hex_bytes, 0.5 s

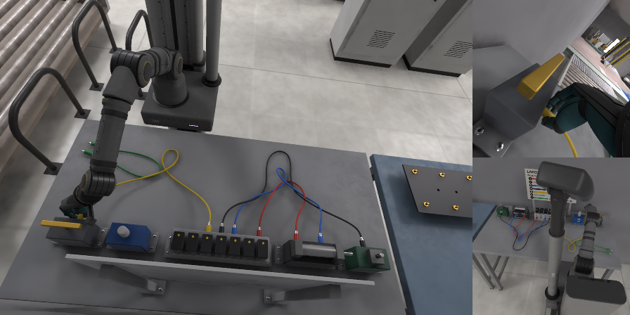R -389 772 231, -1 99 -13, -100 0 8, 10, tips 10 29 104, 18 52 105, 3 51 105. Base. Camera 825, 9 85 52, 99 -11 0

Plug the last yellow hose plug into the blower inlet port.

8217FE807800800800FFF800800800800800800800800800800800800
